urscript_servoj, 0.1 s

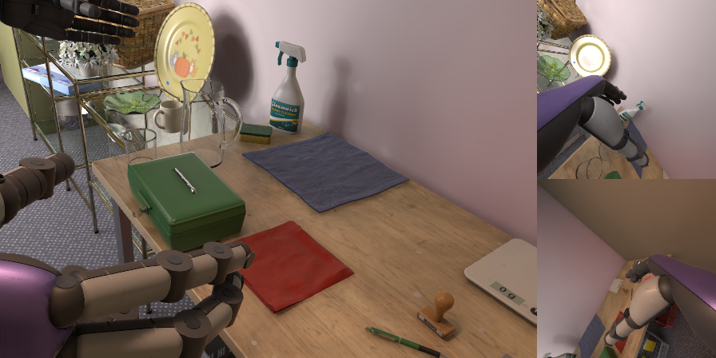R joints 23 28 12 134 37 -78 97, 775 -410 357, 65 73 -22, 71 -68 -18, 168, tips 26 -19 216, 41 182 218, 11 183 219, -18 70 119, -38 66 113. L joints 19 27 1 143 5 -81 121, 757 434 357, 88 -46 -11, -43 -88 21, 168, tips 26 18 216, 37 -182 218, 7 -183 219, -22 -184 213, -49 -181 180. Torso joints 405. Camera 777 -761 610, 28 81 -51, 96 -28 8
servoj([0.4057, 0.4904, 0.2141, 2.3309, 0.6386, -1.3532, 1.6872]) # right
rq_move(0) # right
set_thumb([0.026, -0.019, 0.216]) # right
set_index([0.041, 0.182, 0.218]) # right
set_middle([0.011, 0.183, 0.219]) # right
set_ring([-0.018, 0.070, 0.119]) # right
set_little([-0.038, 0.066, 0.113]) # right
servoj([0.3374, 0.4776, 0.0246, 2.4883, 0.0816, -1.4138, 2.1120]) # left
rq_move(0) # left
set_thumb([0.026, 0.018, 0.216]) # left
set_index([0.037, -0.182, 0.218]) # left
set_middle([0.007, -0.183, 0.219]) # left
set_ring([-0.022, -0.184, 0.213]) # left
set_little([-0.049, -0.181, 0.180]) # left
set_torso([0.405])

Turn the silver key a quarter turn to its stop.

servoj([0.4053, 0.4898, 0.2135, 2.3309, 0.6374, -1.3515, 1.6862]) # right
set_thumb([0.026, -0.018, 0.216]) # right
set_index([0.042, 0.180, 0.219]) # right
set_middle([0.011, 0.182, 0.219]) # right
set_ring([-0.017, 0.070, 0.116]) # right
set_little([-0.037, 0.068, 0.104]) # right
